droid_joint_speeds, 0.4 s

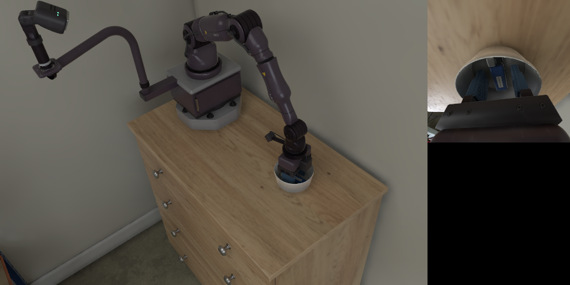R joints 4 60 4 88 -6 32 -10, 455 -9 20, 0 0 -100, -23 97 0, 46. Camera 1063 -607 969, -64 36 -68, 58 81 -11

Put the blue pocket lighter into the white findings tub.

[0.01, -0.15, 0.01, 0.06, 0.01, 0.08, 0.00, 0.51]
